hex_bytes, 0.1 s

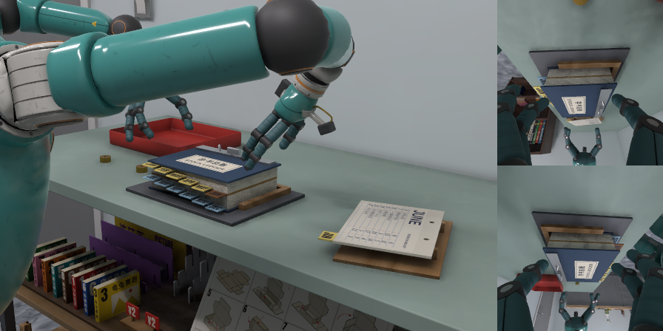R 41 287 1106, -42 84 34, -58 5 -82, 104, tips 0 -57 146, 12 74 143, -12 55 147. L -171 288 1284, 41 84 -35, 71 -5 71, 112, tips 0 57 146, 12 -90 138, -12 -55 147. Base. Camera 406, 0 28 96, 100 -1 0

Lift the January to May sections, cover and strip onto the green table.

80080080080080080026B8008008008008008008008008008008008008008008001B78008008008007F27F4800800800800800800
